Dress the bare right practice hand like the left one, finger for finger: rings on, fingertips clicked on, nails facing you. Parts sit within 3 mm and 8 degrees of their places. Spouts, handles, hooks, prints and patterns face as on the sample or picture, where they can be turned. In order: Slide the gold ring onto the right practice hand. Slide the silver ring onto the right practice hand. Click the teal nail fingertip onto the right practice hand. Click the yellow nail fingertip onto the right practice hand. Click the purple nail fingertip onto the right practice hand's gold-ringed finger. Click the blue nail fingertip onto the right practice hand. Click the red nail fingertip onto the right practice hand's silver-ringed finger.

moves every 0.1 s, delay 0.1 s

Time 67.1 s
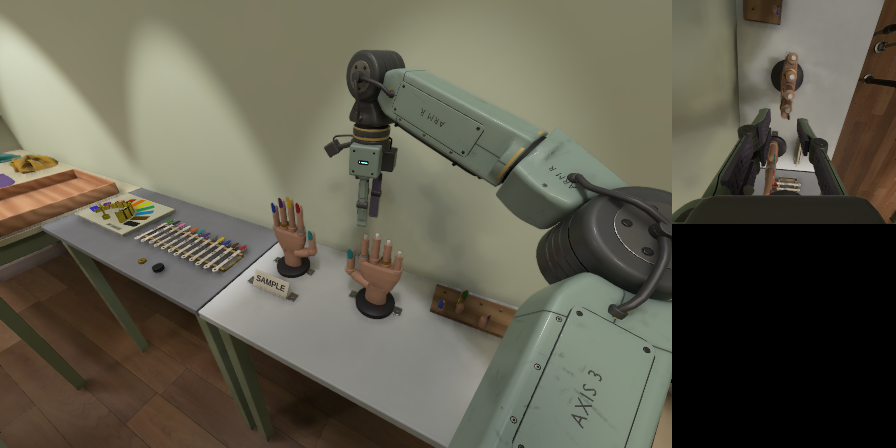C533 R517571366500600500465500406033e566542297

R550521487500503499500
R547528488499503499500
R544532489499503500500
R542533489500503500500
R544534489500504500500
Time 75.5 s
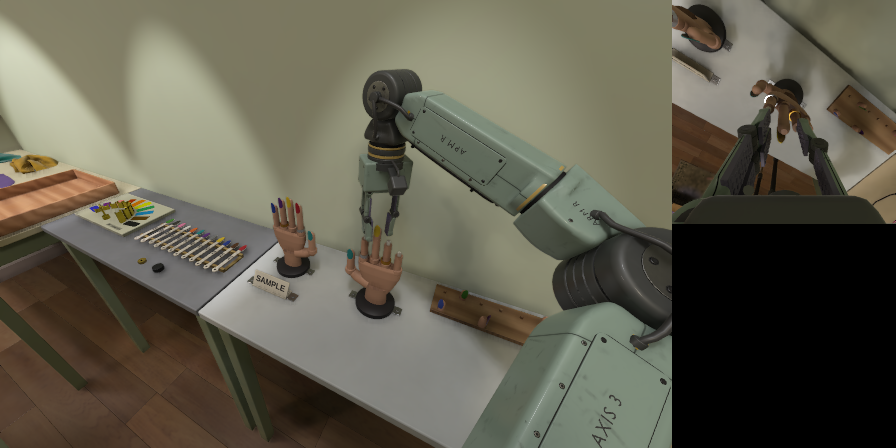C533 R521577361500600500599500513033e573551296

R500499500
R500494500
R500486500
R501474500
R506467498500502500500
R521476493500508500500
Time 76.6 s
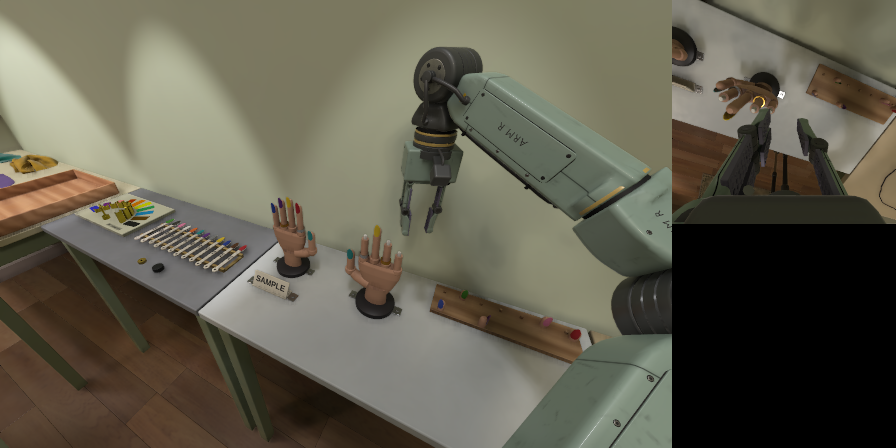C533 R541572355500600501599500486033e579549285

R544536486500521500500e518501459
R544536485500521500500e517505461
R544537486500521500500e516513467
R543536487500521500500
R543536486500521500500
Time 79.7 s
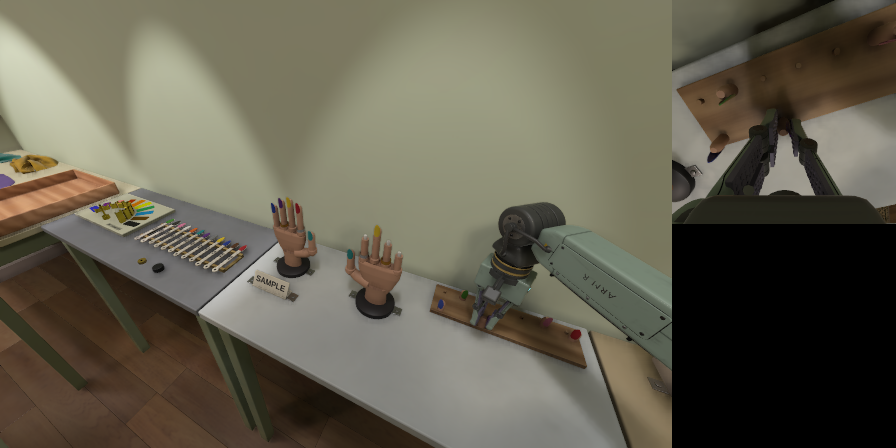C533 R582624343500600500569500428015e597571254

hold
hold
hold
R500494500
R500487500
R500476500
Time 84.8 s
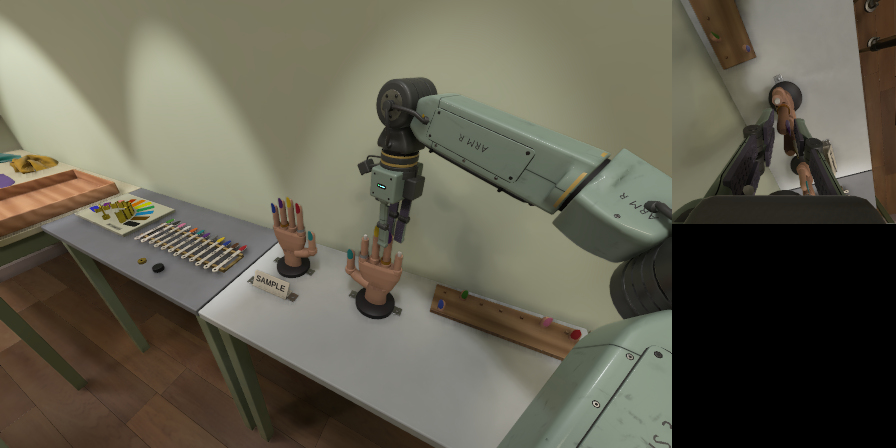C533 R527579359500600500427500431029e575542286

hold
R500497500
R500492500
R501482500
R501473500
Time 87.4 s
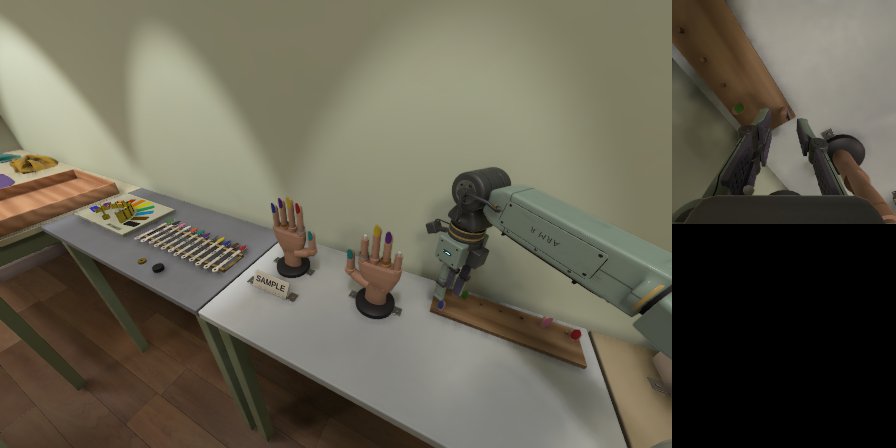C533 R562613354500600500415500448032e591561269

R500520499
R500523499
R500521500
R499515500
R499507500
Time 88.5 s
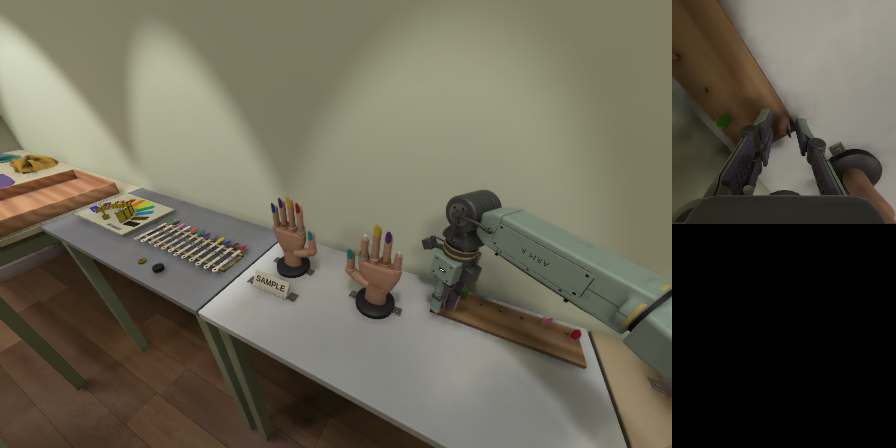C533 R562624354500600500415500448026e593566269

hold
hold
hold
hold
hold
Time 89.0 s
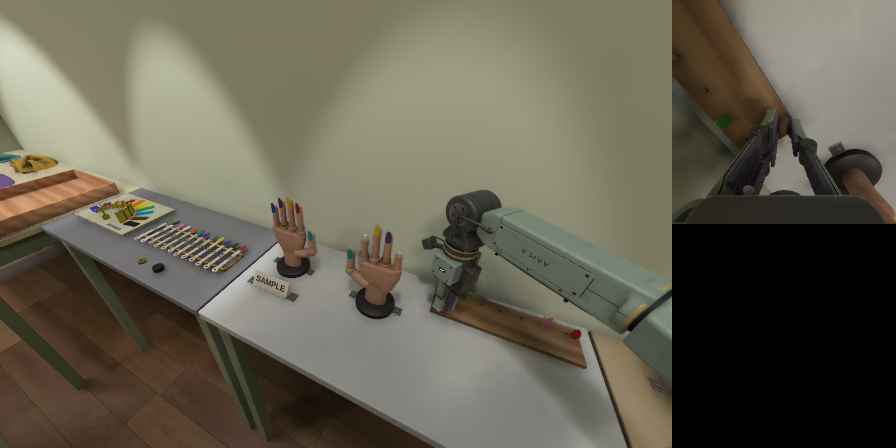C533 R562624354500600500415500448014e593566269

hold
R500495500
R500488500
R500476500
R500467500500499500500
R496460500500497499500
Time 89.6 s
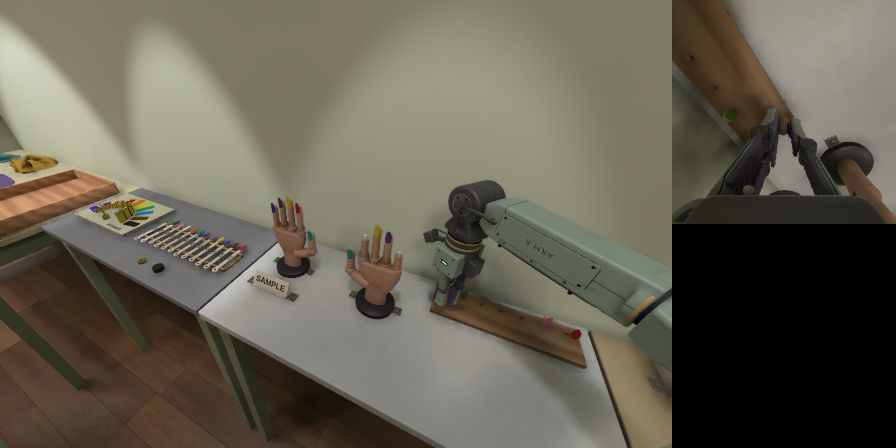C533 R562619354500600500415500448014e592563268

R490456501500494500500
R482454502500490500500
R476455502499487500500
R472455502499485500500
R471456502500484500500
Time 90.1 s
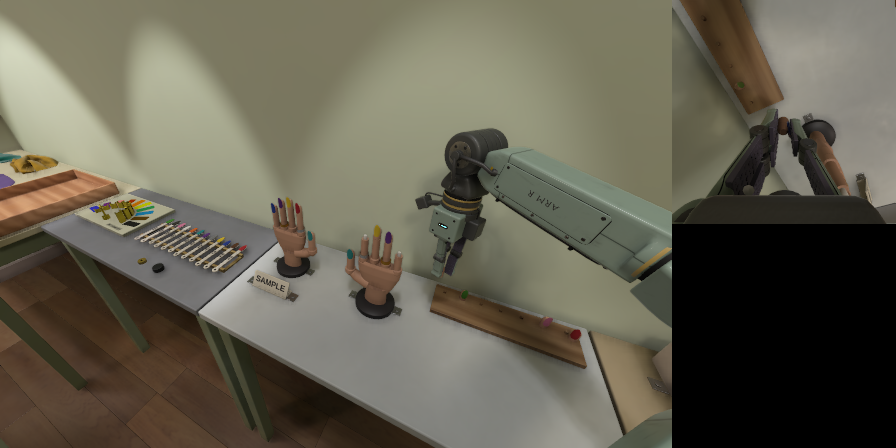C533 R556597354500600500422500437014e588553271

R468458502500485500500
R465463502500486500500
R464476503500489500500
R467489503500492500500
R477501502499495500500
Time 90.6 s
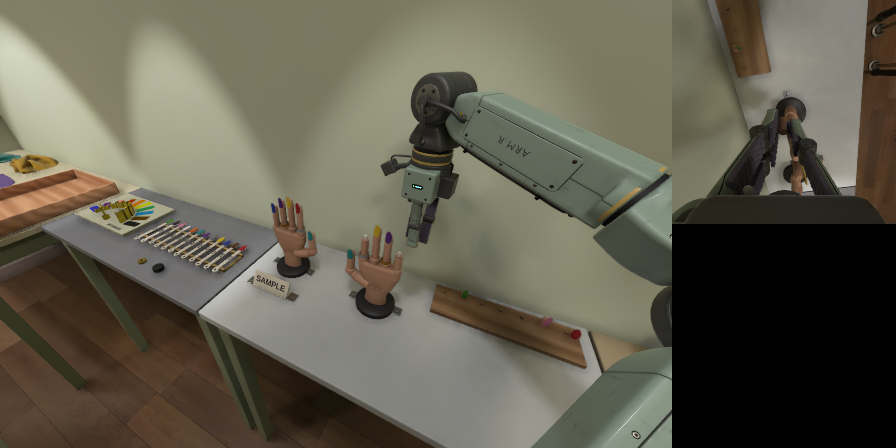C533 R539577355500600500440500420014e580544280

R488508501
R497508500500500501500
hold
hold
hold
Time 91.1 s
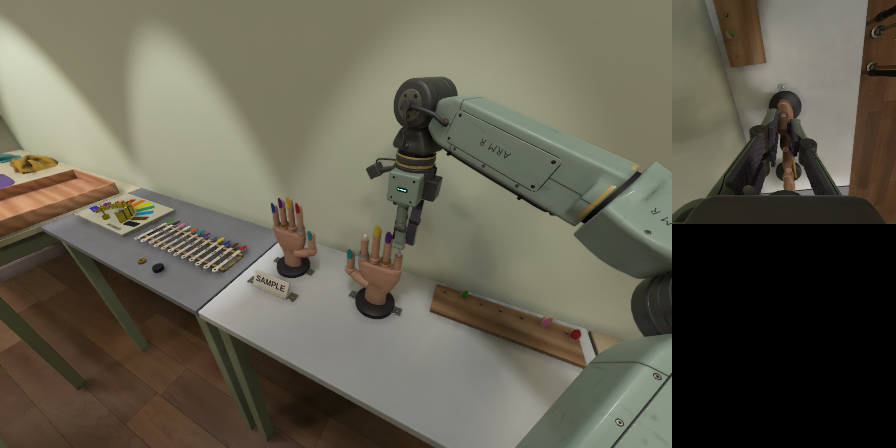C533 R532579356500600500444500417014e578544283

R500504500500499500500
R500508500
R500511500
R500510500
R500510500
R500510500
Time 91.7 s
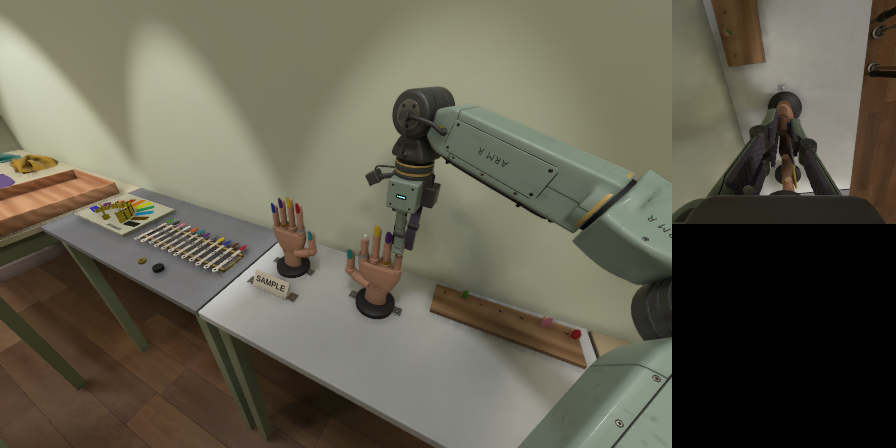C533 R532582356500600500444500417014e579546282

R500512500
R500513500
R500510500
hold
hold
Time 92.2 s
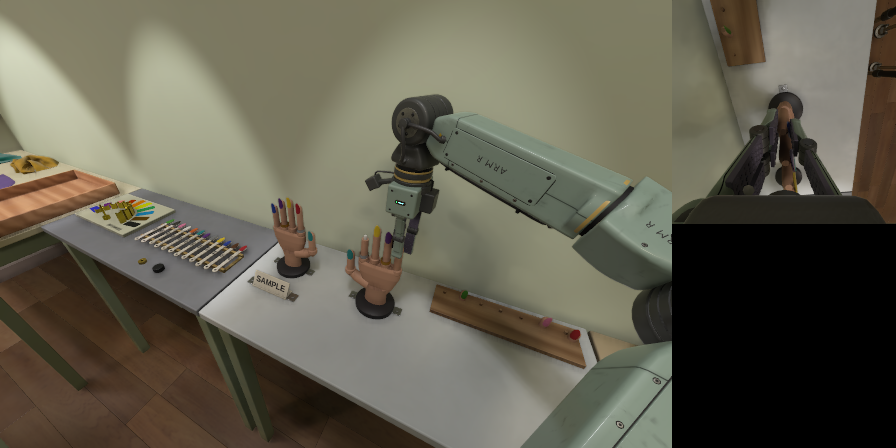C533 R533585356500600501444501417014e580547283

R500508500
R500505500
R500502500
R500500500
R500499500
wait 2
R500499500500500500519
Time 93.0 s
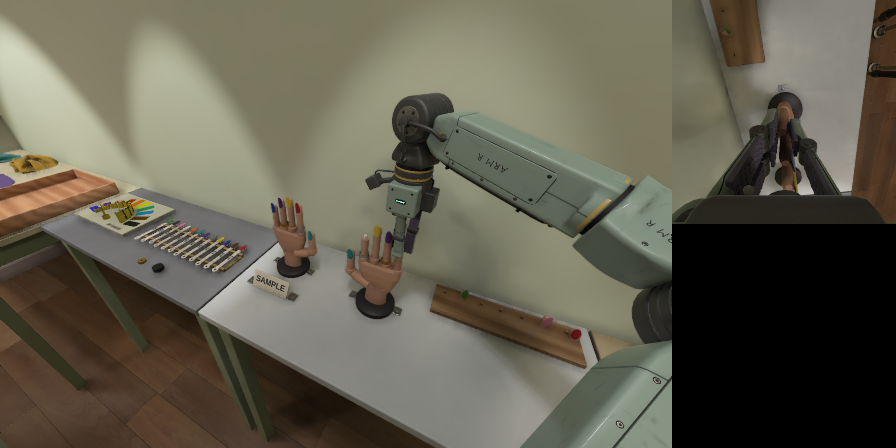C533 R532584356500600500444500417014e580547282

hold
hold
hold
hold
hold
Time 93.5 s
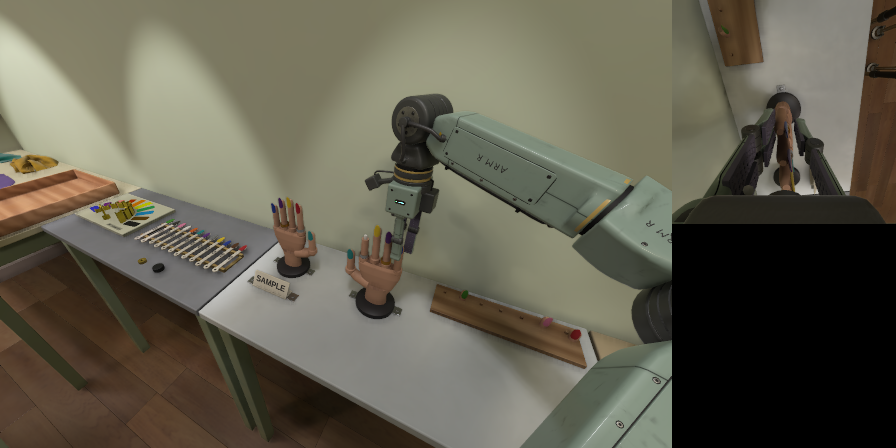C533 R532585355500600500444499417031e580547282

R500497500
R500491500
R500481500
R499471500
R496465494
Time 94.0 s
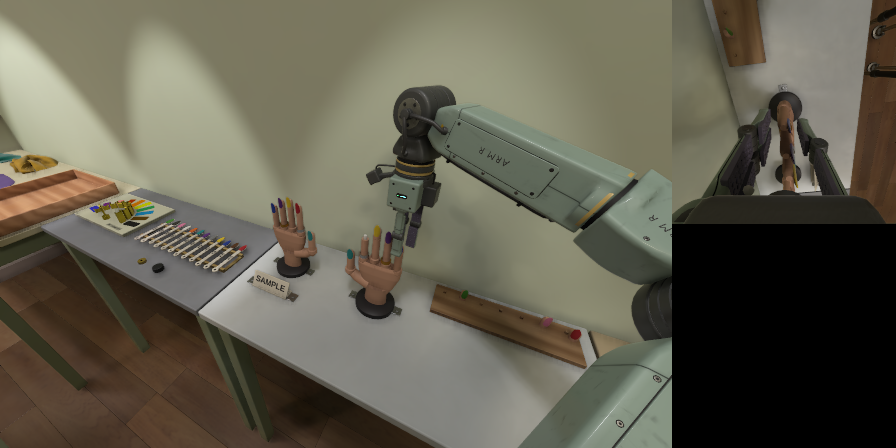C533 R533581356500600500444500417033e579545282

R491466484
R496478473
R507496464
R525512467
R541520480
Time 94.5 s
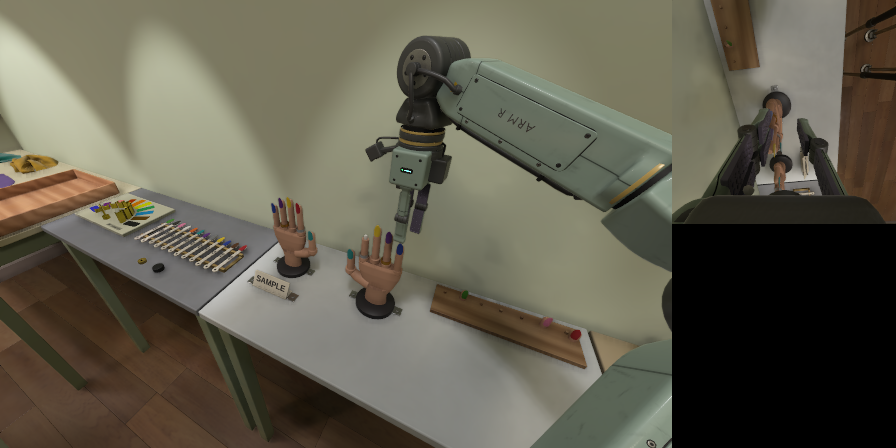C533 R532568346500600500444500417033e579540276

R551522491
R552521495
R553520495
R553520495
R553521495e507505475
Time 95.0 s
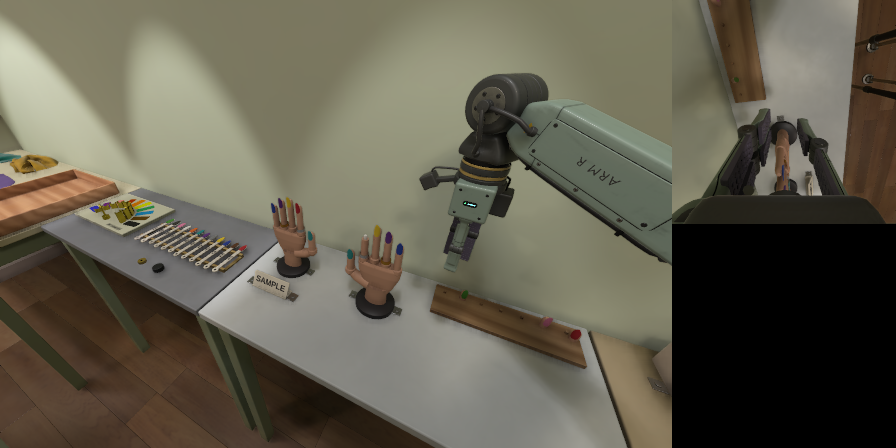C533 R555578340499600500444500417033e589550263

R553521496e505502475
R553519495500501499500
R553520496
R552520496
R552520496e503507489
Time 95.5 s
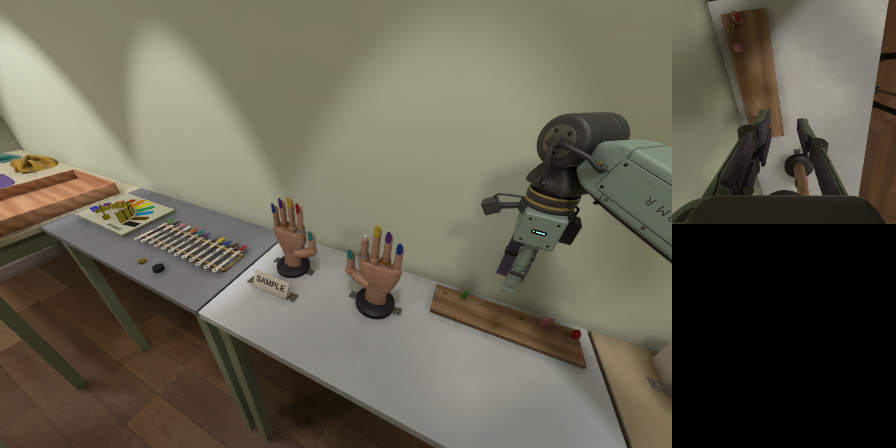C533 R580588338499600500444499417033e593556253

R554521495e501501490
R552520495e501502493
R552519495
R553520496
R547523497
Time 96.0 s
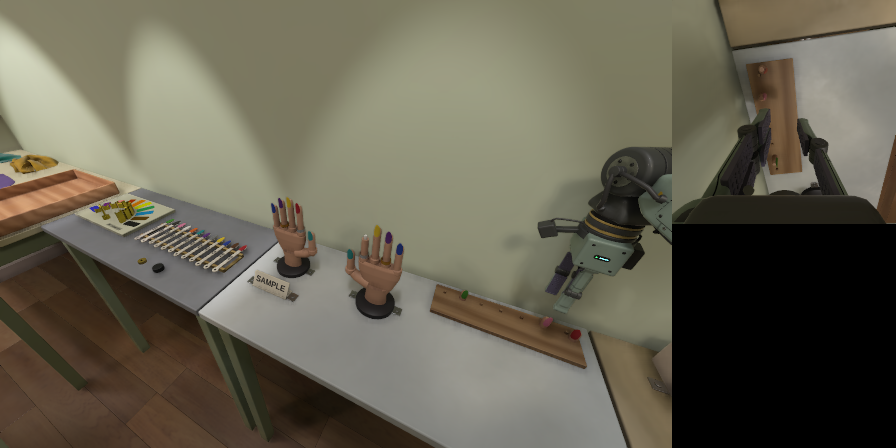C533 R610599335500600499444499417033e594559249

R537528498
R524527499
R511522500
R503513500
R500506500
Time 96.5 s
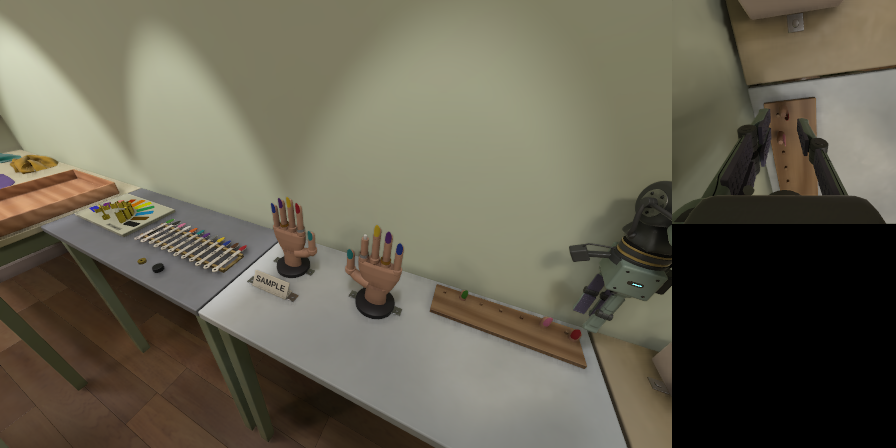C533 R626611334500600499444499417033e596566251

hold
hold
R499505500
R499512500
R500520500
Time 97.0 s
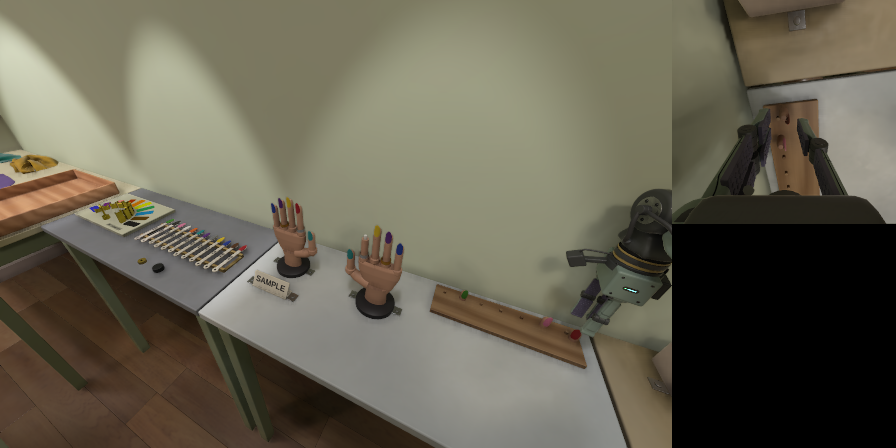C533 R626613334500600500444500417033e596567250

R500522500
R500520500
R499515500
R500508500
hold
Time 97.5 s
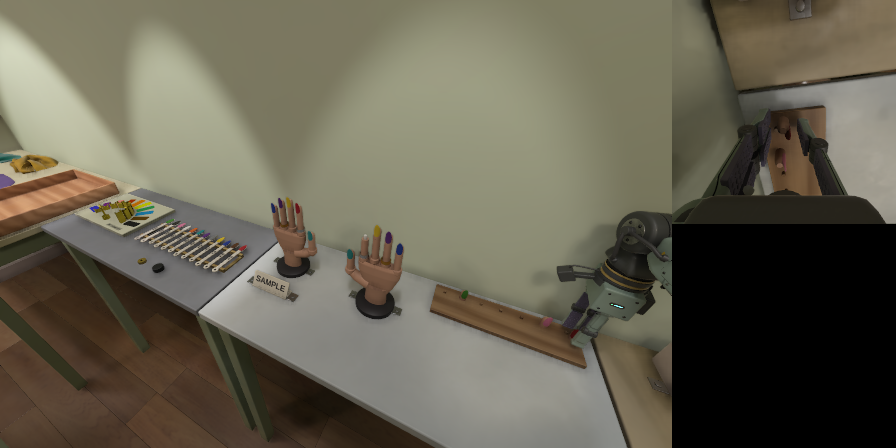C533 R626623334500600500444500417033e597572249

hold
R500500500500500500467
hold
hold
hold
hold
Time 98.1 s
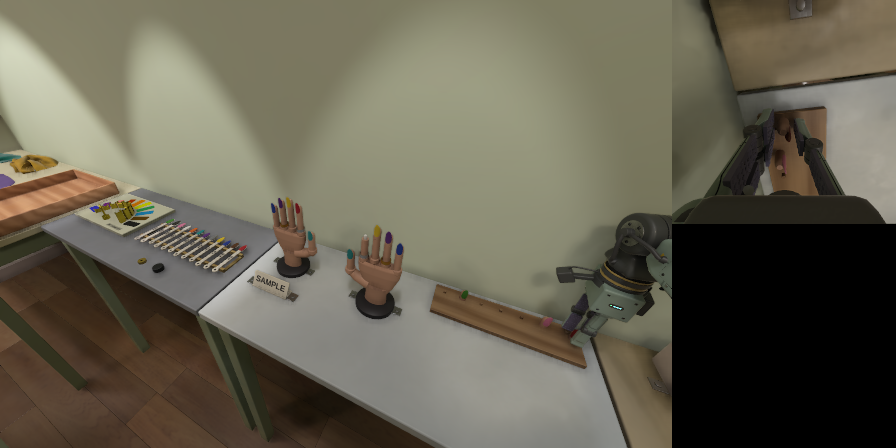C533 R626624334500600500444500417021e597572249

hold
hold
hold
hold
hold
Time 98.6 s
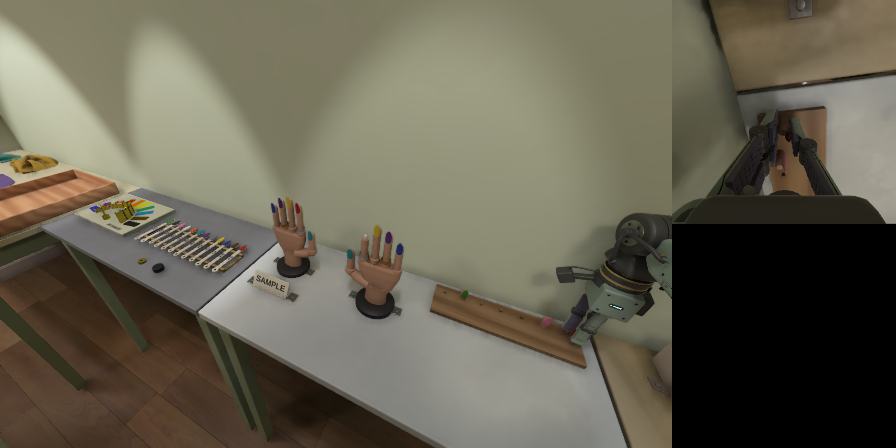C533 R626624334500600500444500417014e597572249

R500493500
R500485500
R499472500
R498463501
R492456502
R484454503500498500500
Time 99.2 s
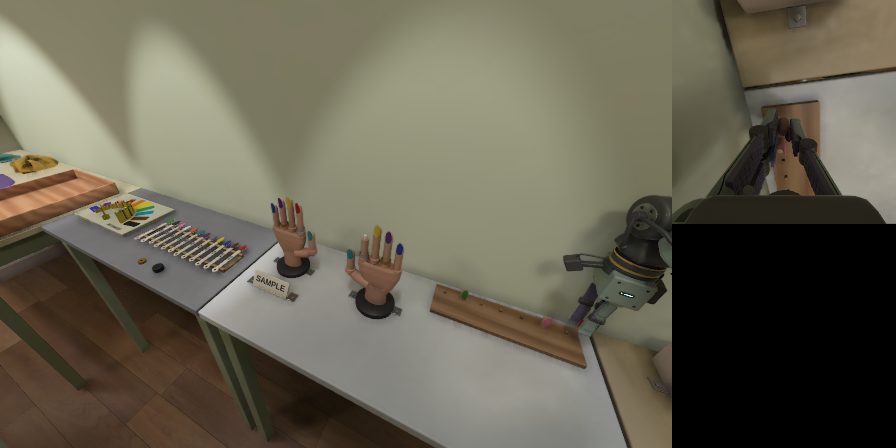C533 R626614334500600500444500417014e596567250

R471460504500496500500
R460466505500495500500
R452473507500494501500
R448479508500493501500
R445482509500493501500
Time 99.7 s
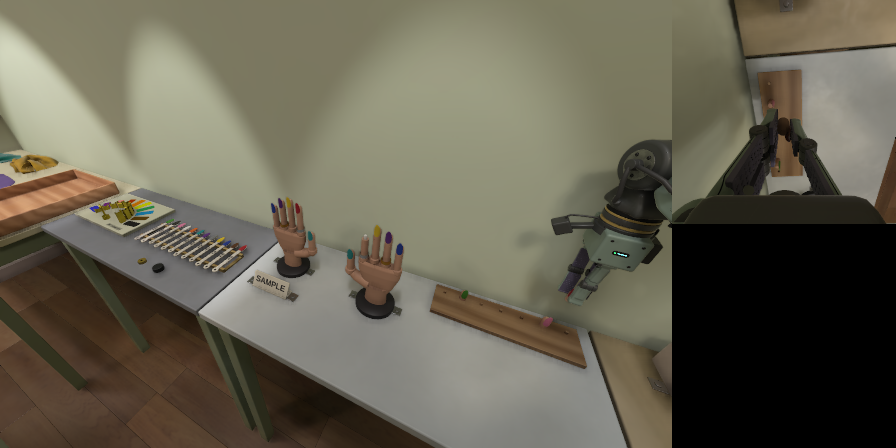C533 R610594336501600500449501414014e594557250

R445483508499493501500
R444482508499493501500
R445482508500493501500
R445482509500493501500
R444481509500493501500
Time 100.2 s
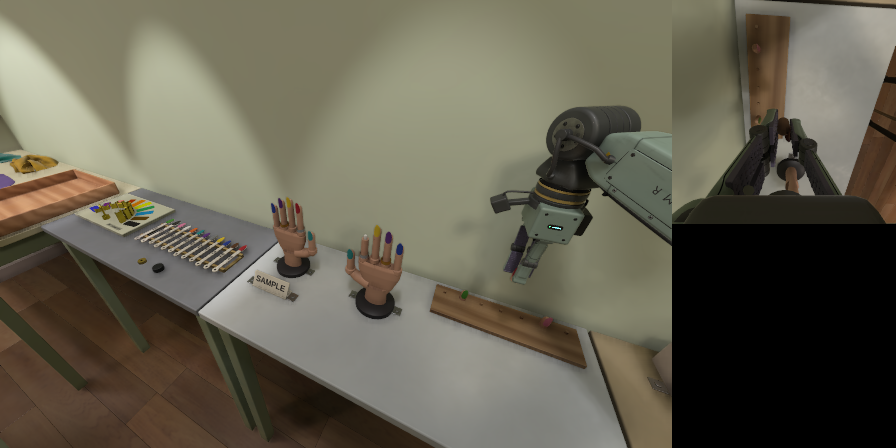C533 R585586340501600500459500409014e591551254

R445482509500493500500
R444481508500493500500
R445482508500493501500
R446482508500493501500
R445482509500493501500
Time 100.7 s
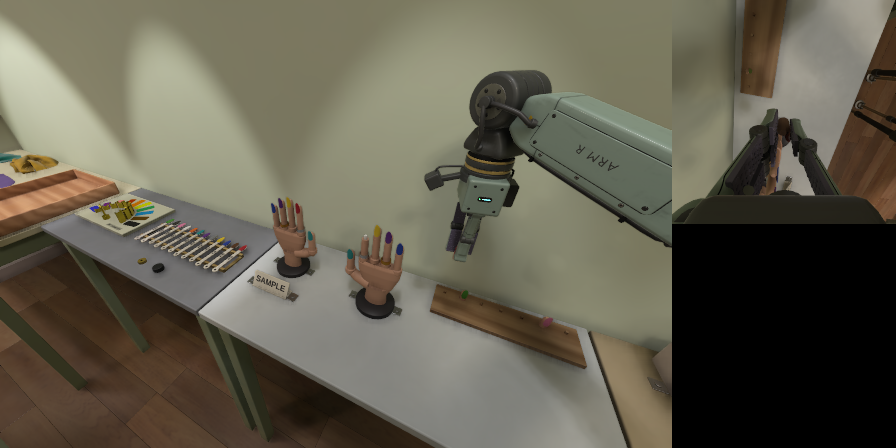C533 R554576344501600500472500404014e585543265

R444481509500493500500
R445482508500493500500e482495535
R445482509500493501500e480497537
R447482513500492501500e474494537
R453483519500491500500
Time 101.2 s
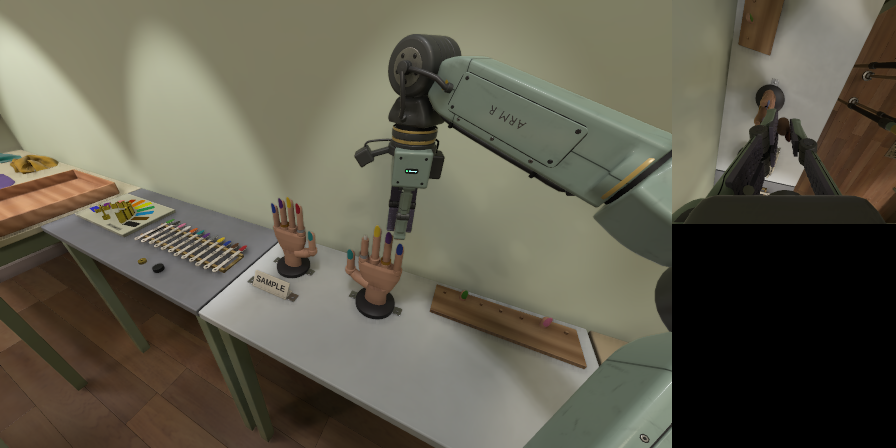C533 R526566348500600500484500401014e575538281

R473490531501490500500
R496499539501491501500
R508513532500494501500
R508522518500496500500
R504524506
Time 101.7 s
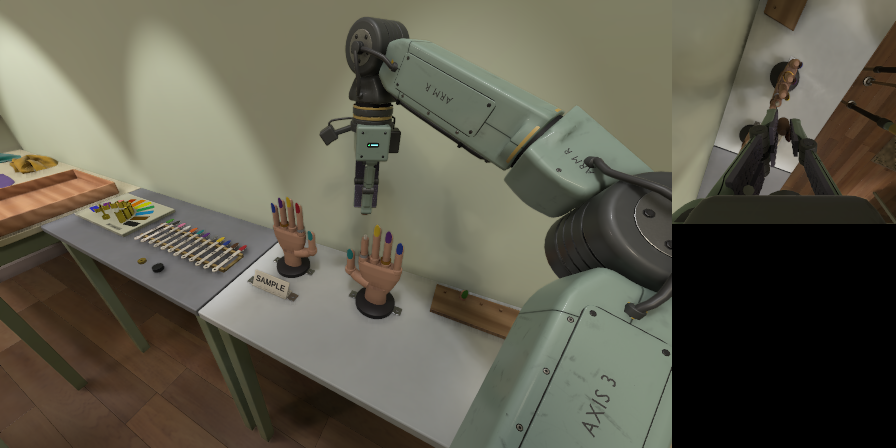C533 R514563362500600499499499400014e563537296

R502521501
R501518500
R501514500
R501509500
hold
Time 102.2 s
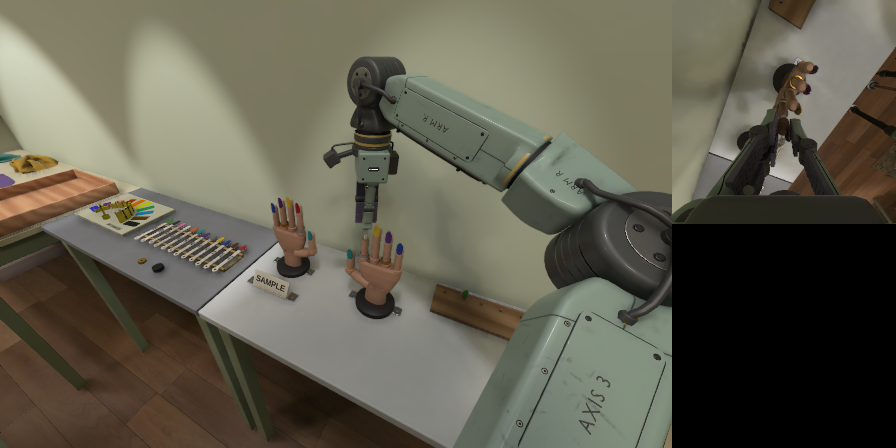C533 R515573364500600500501500400014e567542297

hold
hold
R500504500501501500500
R500508500501502500500
R500510500
R500510500
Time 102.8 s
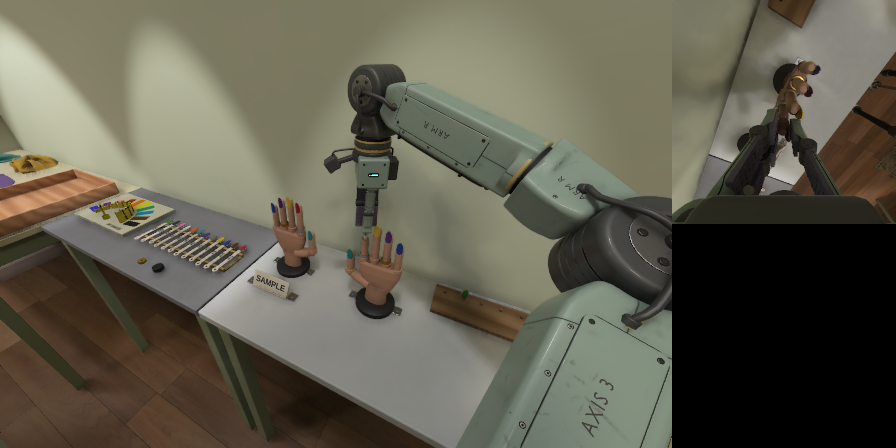C533 R515576364500600501500501400014e568543296

R500510500
R500510500
R500512500
R499513500
R499511500
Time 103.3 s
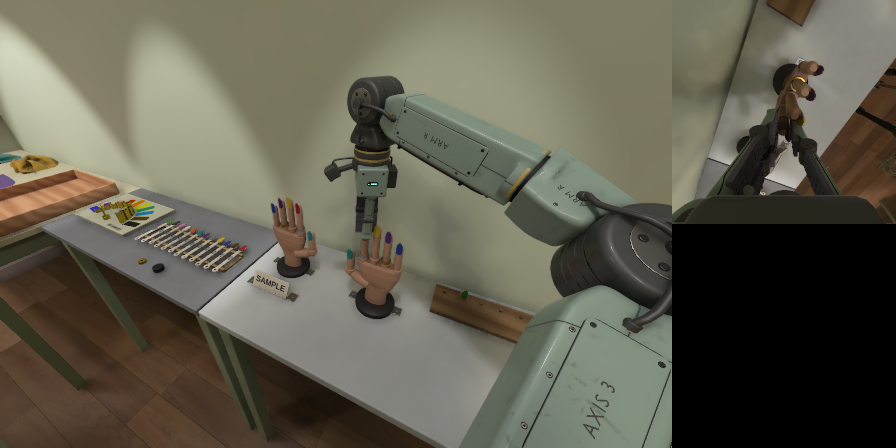C533 R516580364500600501499501400014e569545296

hold
hold
R499507500
R500505500
R500502500
R500499500
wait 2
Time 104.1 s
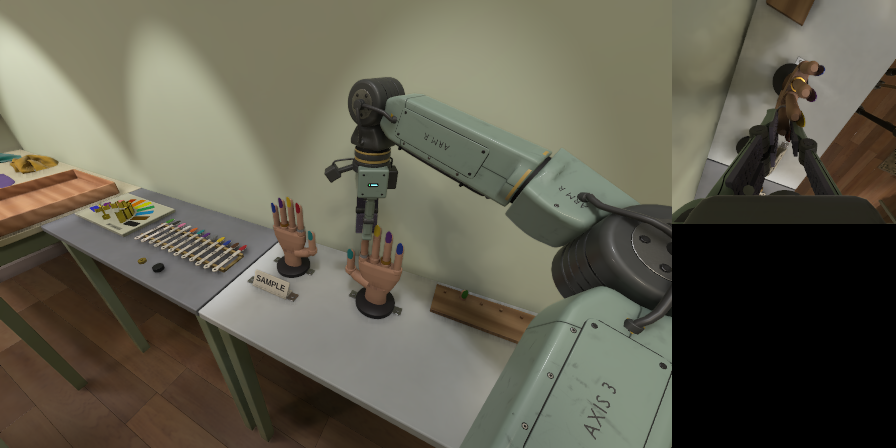C533 R516580364500600501499501400014e569545296

hold
hold
R499499500499500500518
hold
R500499500500500500500
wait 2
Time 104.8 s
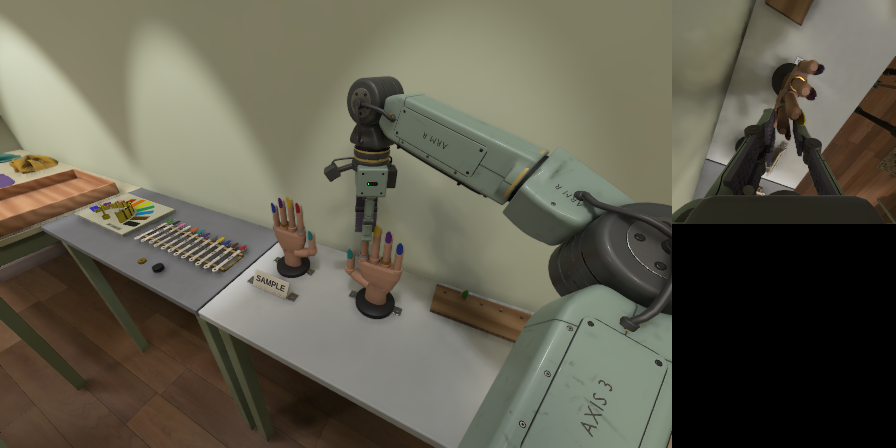C533 R515579364500600500499500400022e569545296

hold
R500497500
R500492500
R499484500
R499475500
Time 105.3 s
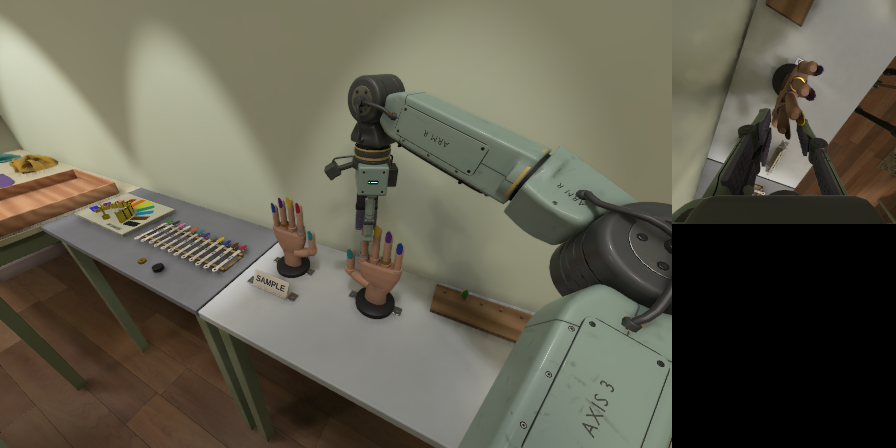C533 R516578364500600500499500400033e569544296

R498470495500500500527
R494470487
R488475476
R482485465
R480493460
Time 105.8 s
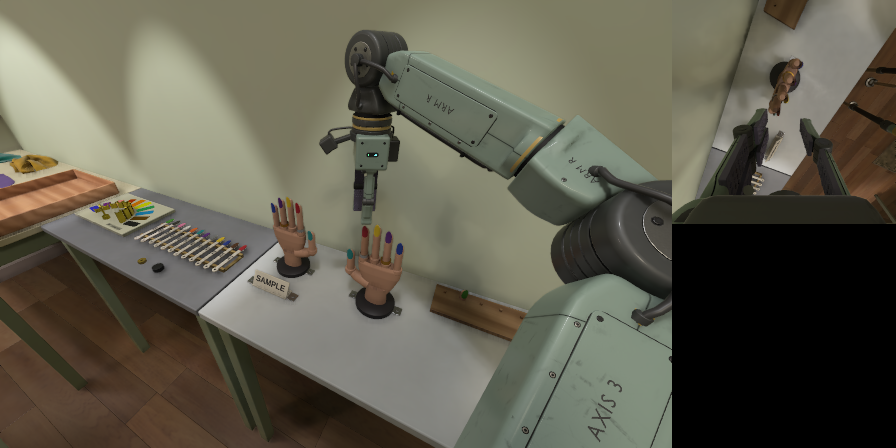C533 R514565361500600500499500400040e566538294

R481497462e507500491
R486498471e506506499
R490499481e504505501
R494499489
hold
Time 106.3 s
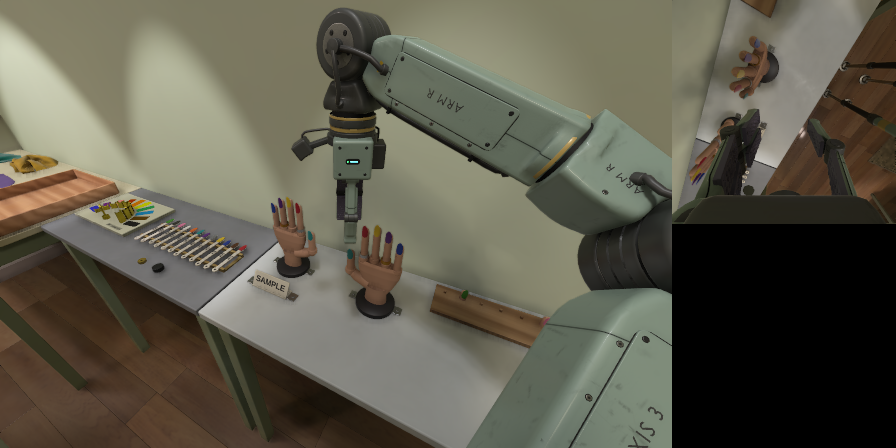C533 R505562343500600501499501400059e569537290

hold
hold
hold
hold
hold
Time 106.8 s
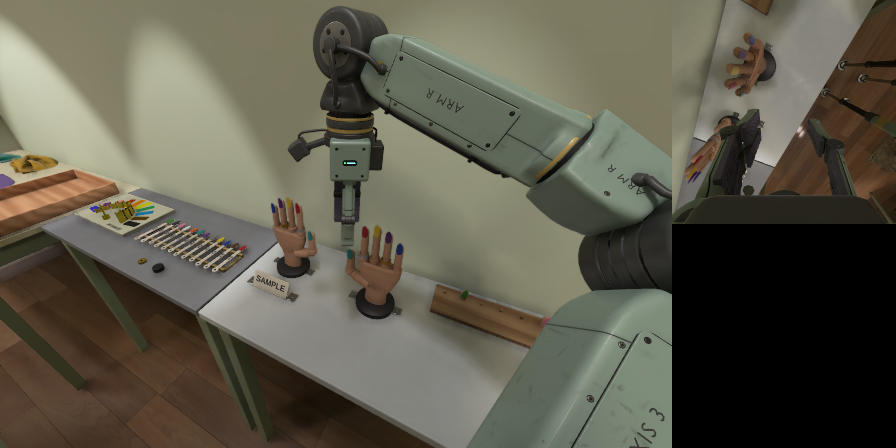C533 R504562342500600500499500400059e569537290

hold
hold
hold
hold
hold
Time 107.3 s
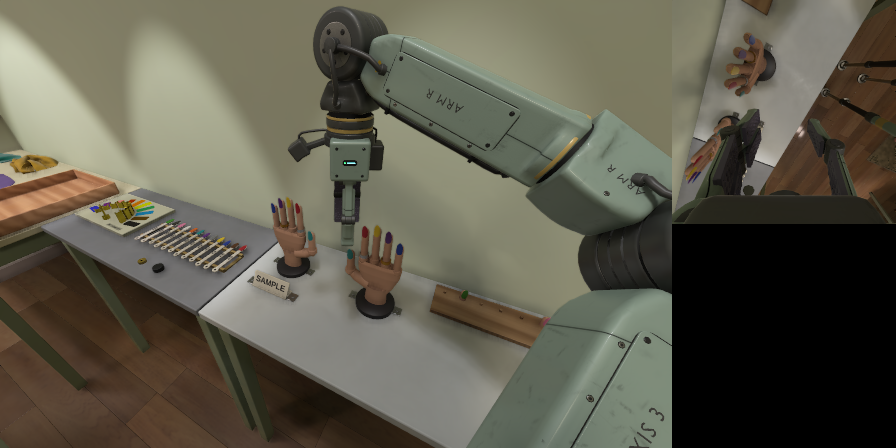C533 R504562342500600500499500400059e569537290

done
